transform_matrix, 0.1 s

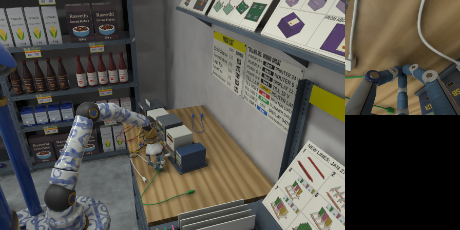R 537 184 879, 10 -17 -98, 100 0 10, 3, tips 0 -8 147, 9 3 147, -10 6 146. Base. Camera 119 -898 1790, 38 80 -46, 90 -43 -2
matrix: 0.018 0.995 0.096 0.537 0.985 -0.002 -0.172 0.184 -0.171 0.098 -0.980 0.879; gripper: 0.003; thumb: 0.000 -0.008 0.147; index: 0.009 0.003 0.147; middle: -0.010 0.006 0.146
base: 0.000 0.000 0.000

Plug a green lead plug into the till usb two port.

matrix: 0.010 1.000 0.009 0.540 1.000 -0.010 -0.020 0.180 -0.019 0.009 -1.000 0.878; gripper: 0.002; index: 0.003 0.005 0.145; middle: -0.014 0.006 0.147
